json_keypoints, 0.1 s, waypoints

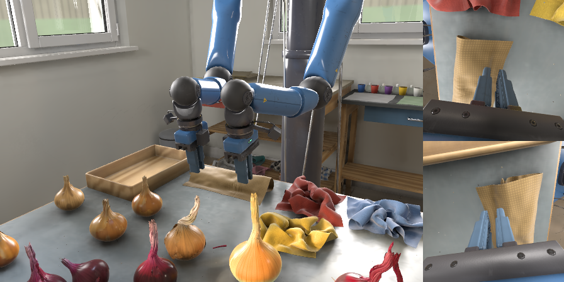R 521 -37 62, -15 -1 -99, -98 -8 15, 14. L 510 116 63, -16 -1 -99, 99 5 -16, 12. Base. Camera 1262 589 452, -75 -58 -31, -60 80 -3
{"right": {"points": [539.7, -35.8, 180.8, 537.7, -35.3, 59.6, 504.6, -38.0, 64.8]}, "left": {"points": [529.4, 116.3, 181.5, 526.5, 116.5, 60.5, 494.5, 114.8, 65.6]}, "base": [0.0, 0.0, 0.000]}

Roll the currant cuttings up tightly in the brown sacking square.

{"right": {"points": [539.6, -35.7, 172.8, 537.7, -35.4, 51.6, 504.6, -37.9, 56.8]}, "left": {"points": [528.4, 117.9, 173.7, 526.5, 116.4, 52.6, 494.5, 114.9, 57.5]}, "base": [0.0, 0.4, 0.000]}
